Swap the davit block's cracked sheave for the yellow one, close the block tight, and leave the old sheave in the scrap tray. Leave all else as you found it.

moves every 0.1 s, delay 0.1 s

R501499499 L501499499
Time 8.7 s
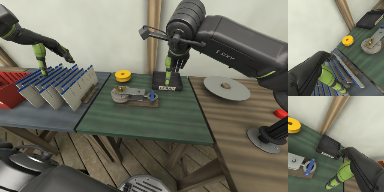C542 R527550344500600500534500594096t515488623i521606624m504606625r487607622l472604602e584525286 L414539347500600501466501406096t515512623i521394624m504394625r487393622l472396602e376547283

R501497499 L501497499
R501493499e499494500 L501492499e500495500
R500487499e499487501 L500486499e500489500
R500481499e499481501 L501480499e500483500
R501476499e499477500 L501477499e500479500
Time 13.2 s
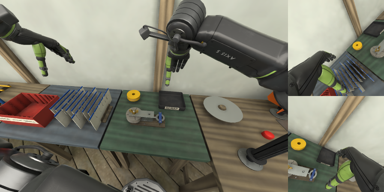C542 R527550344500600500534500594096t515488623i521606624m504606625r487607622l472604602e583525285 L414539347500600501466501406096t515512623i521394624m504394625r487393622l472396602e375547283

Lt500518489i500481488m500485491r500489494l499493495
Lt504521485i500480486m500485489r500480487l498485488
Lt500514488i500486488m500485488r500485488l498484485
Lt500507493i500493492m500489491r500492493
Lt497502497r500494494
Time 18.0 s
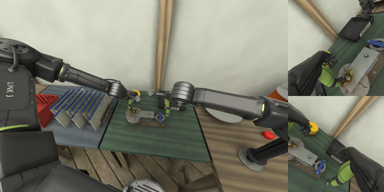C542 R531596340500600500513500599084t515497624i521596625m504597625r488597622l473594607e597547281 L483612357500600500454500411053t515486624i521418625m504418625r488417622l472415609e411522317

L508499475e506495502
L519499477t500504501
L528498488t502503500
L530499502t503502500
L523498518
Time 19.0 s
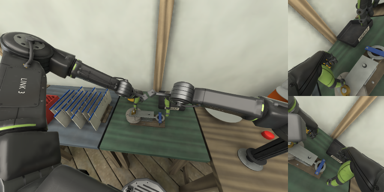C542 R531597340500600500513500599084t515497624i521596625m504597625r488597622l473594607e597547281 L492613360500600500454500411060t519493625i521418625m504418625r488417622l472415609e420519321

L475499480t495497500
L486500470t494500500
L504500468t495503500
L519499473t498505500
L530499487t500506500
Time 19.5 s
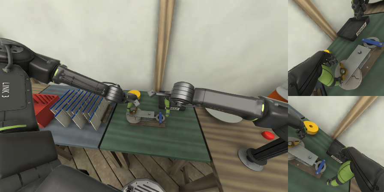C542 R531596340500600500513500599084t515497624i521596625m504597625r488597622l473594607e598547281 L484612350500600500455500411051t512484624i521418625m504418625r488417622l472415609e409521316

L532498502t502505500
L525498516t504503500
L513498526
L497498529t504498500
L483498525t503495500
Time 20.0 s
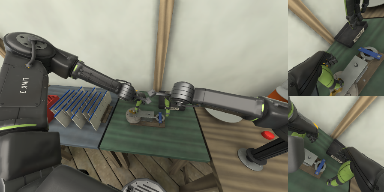C542 R531597340500600500513500599084t515497624i521596625m504597625r488597622l473594607e597547281 L495612356500600500454500411061t515494624i521418625m504418625r488417622l472415609e421519322

L472498512t501494500
L468498498t498494500
L474499482t495496500
L484500471t494499500
L501500468t495503500
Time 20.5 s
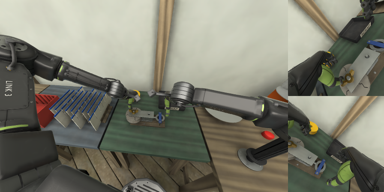C542 R531597340500600500513500599084t515497624i521596625m504597625r488597622l473594607e597547281 L483612357500600500455500411051t517484624i521418625m504418625r488417622l472415609e411520317

L516499472
L529499485t500505500
L533499499t502505500
L526498515
L515498526t504501501
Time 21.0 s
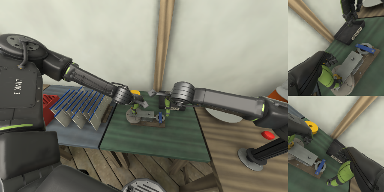C542 R531596340500600500513500599084t515497624i521596625m504597625r488597622l473594607e598547281 L492612349500600500454500411057t511490624i521418625m504418625r488417622l472415609e417520320

L499498529t504498501
L484498525
L473498514t501494500
L469498500t498493500
L473499484t495494500
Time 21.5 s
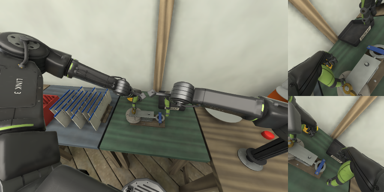C542 R531597340500600500513500599084t515497624i521596625m504597625r488597622l473594607e597547281 L488611361501600500454500411057t521490625i521418625m504418625r488417622l472415609e417519320

L482500473t493498500
L498500468t494503499
L514499470t497505499
L527499482t499505500
L533499497t501505500
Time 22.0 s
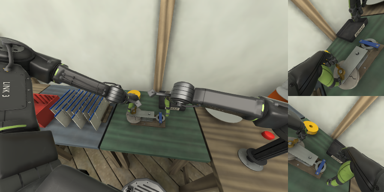C542 R531596340500600500513500599084t515497624i521596625m504597625r488597622l473594607e598547281 L486611349500600500454500411053t511486624i521418625m504418625r488417622l472415609e410521317

L528498514t503503500
L517498525t504501500
L500498528t505498501
L486498526
L474498516t501495501
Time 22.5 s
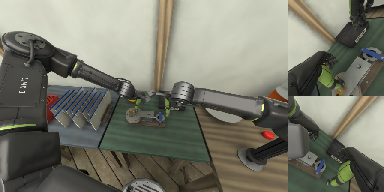C542 R531597340500600500513500599084t515497624i521596625m504597625r488597622l473594607e597547281 L494611358500600500454500411061t517494624i521418625m504418625r488417622l472415609e421519322

L469499502t498494500
L472499485t496495500
L481499473t495499499
L497499468t495502500
L513499471t498503500
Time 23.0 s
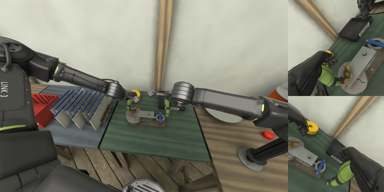C542 R531596340500600500513500599084t515497624i521596625m504597625r488597622l473594607e597547281 L482611354500600500455500411053t516486624i521418625m504418625r488417622l472415609e409520316

L523499483500500501500t500502500
L525499495t501502500
L521498503
L513499505
L501499498
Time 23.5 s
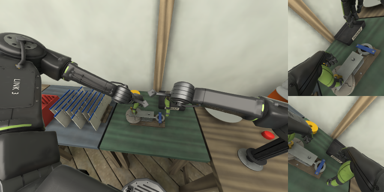C542 R531597340500600500513500599084t515497624i521596625m504597625r488597622l473594607e597547281 L492611349499600500454500411056t515489624i521418625m504418625r488417622l472415609e416519320

L490500490
L481503490
L479505494
L486504497
hold
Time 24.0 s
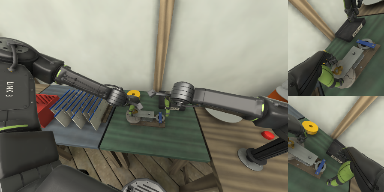C542 R531596340500600500513500599084t515497624i521596625m504597625r488597622l473594607e597547281 L485613347500600500455500411056t515489624i521418625m504418625r488417622l472415609e411521318

hold
hold
hold
Lt500495500i500505500m500505500r500505500l500504500
hold
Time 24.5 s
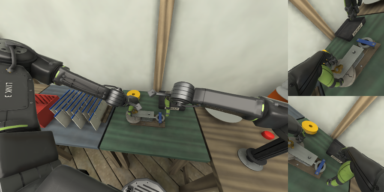C542 R531596340500600500513500599084t515497624i521596625m504597625r488597622l473594607e597547281 L485613347500600500454500411056t515489624i521418626m504418625r488418622l472415609e410522317

Lt500495500i500505500m500505500r500505500l500504500
Lt500496500i500505500m500505500r500505500l500504500
Lt500496500i500505500m500505500r500505500l500504500
Lt500496500i500505500m500505500r500505500l500504500
Lt500496500i500506500m500505500r500506500l500504500
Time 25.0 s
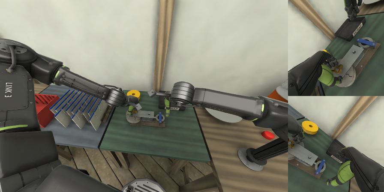C542 R531596340500600500513500599084t515497624i521596625m504597625r488597622l473594607e597547281 L485613347500600500454500411040t515481624i521427626m504427625r488426622l472423609e410522317

Lt500496500i500506500m500505500r500506500l500504500
Lt500495500i500506500m500505500r500506500l500505500
Lt500495500i500506500m500505500r500506500l500505500
Lt500495500i500506500m500505500r500506500l500505500
Lt500495500i500501500m500505500r500506500l500505500
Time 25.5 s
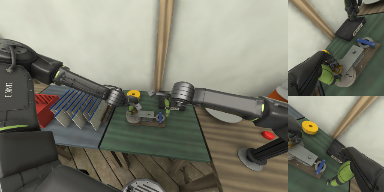C542 R531596340500600500513500599084t515497624i521596625m504597625r488597622l473594607e597547281 L485613347500600500454500411026t515475625i521434626m504434625r488435622l472430609e410522317

Lt500495500i500500499m500505500r500506500l500505500
Lt500495500m500501500r500506500l500506500
Lt500497499i500505499m500501499r500503500l501507500
Lt501490497i499509498m500504498
Lt501483495i499513497m500506498r500502499
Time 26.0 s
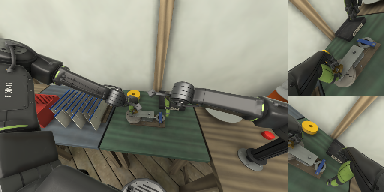C542 R531596340500600500513500599084t515497624i521596625m504597625r488597622l473594607e597547281 L485613347500600500454500411020t515471625i521435626m504437626r487442622l472439609e410522317

Lt501481493i499513496m500507497
L500498498t500488496i500509497m500505498
L500494499
L500489499t500488496i499510497m501505498
L500482499t500488497i499509498
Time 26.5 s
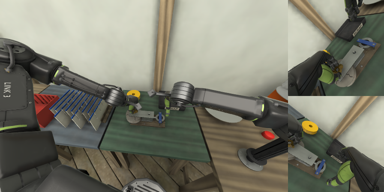C542 R531596340500600500513500599084t515497624i521596625m504597625r488597622l473594607e597547281 L485612347500600500454500411018t516470624i522436625m503438625r487443622l473440609e410521317

L499479498m501504499
L493484494
R499499499 L484491490
R491501500 L471497485500502500500t500486496m500504498
R480502501500501500500 L461501479500504500500t500484495i499510497m500505498
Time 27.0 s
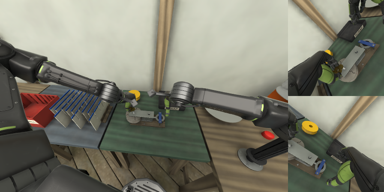C542 R530596340500600500513500599084t515497624i521596625m504597625r488597622l473594607e597547281 L481605345500600500454500411018t516470624i521436626m504438625r487443622l473440609e404517311

R468504503500502500500 L457508476499505500500t500482494i499511496
R460505505500502500500 L460516477499506500500t500481494i499512496e450545454
R456506506500502500500 L474531484500504500500m501506498e472542474
R456506506501503500500 L489543492t501482494e496524501
R460507506501503500500 L497545498500501501500
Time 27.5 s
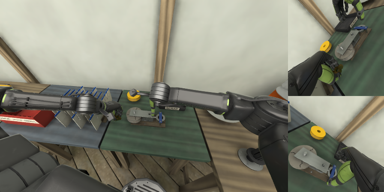C542 R511599344500600500516500599084t515497624i521596625m504597625r488597622l473594607e582549290 L461615336501600500447501415018t515470624i521436625m504438625r487443622l473440609e382535293

R465510504 L501539499
R478513501500501500500 L501528498e513501519
R491514499 L500518498e511498515
R499509499e496511500 L501507499
Re498506500 L501501499t500488497i500508498m500504498
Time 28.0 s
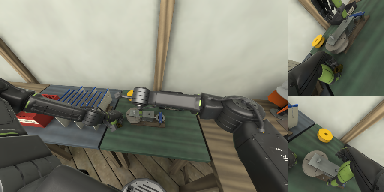C542 R498606345500600500519500598084t515497624i521596625m504597625r488597622l473594607e566552294 L461632335500600500446500416018t515470624i521436625m504438625r487443622l473440609e387537301

Lt500487496i500509498
R501498499 Lt500485495i500510497m500505498
R501500499t500505500i500495500m500495500r500495500l500494502 Lt500490497i500506498m500503499
R501506500 Lt500497499i500502499m500501499
R500513501t500505500i500495500m500495500r500495500l500494501 Lt500501500i500498500m500499500r500499500l500499500e504497503
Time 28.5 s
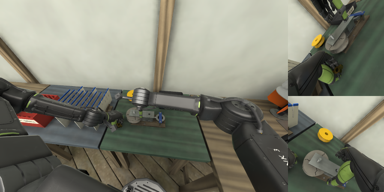C542 R498607345500600500519500598079t515500624i521593625m504594625r488594622l473590609e566553294 L461632335500600500447500415018t515470624i522437625m504438625r487443622l473440609e387538302

R500519501t500505500i500495500m500495500r500495500l499499500e498518498 Lt500503500i499496500m500496500r500496500l500496500
R500521501t500505500i500495500m500495500r500495500l499501499e497525497 Lt500504500i499495500m500495500r500494500l500494500
R500518500t500505500i500495500m500495500r500495500l499502499e497521497 Lt500516500i499484500m500482500r500481500l500480500
R500513499t500505500i500495500m500495500r500495500l499503498 L501497499t500526500i500475500m500475500r500474501l499474500
R500506499t500505500i500495500m500495500r500495500l499503498 L501490498t500530501i500468500m500469501r500464501l499468495
